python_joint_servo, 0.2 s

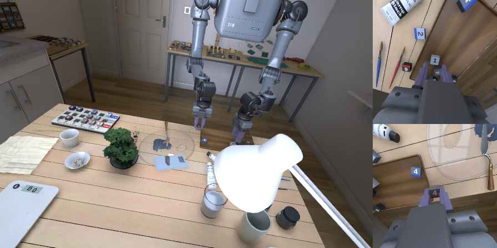R joints 5 -2 -11 92 -8 -96 20, 456 -153 72, 1 0 -100, -3 -100 0, 24. L joints 23 -7 -15 67 -50 -91 -5, 499 42 71, 0 0 -100, -95 -31 0, 32. Torso joints 521. Base. Camera 1199 -209 616, -80 -1 -59, -11 99 13
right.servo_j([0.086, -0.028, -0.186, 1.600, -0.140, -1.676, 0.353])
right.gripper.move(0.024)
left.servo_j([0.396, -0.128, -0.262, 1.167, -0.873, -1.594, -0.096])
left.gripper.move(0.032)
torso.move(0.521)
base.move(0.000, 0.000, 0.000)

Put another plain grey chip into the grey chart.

right.gripper.move(0.000)
left.servo_j([0.413, -0.107, -0.307, 1.122, -0.846, -1.538, -0.091])
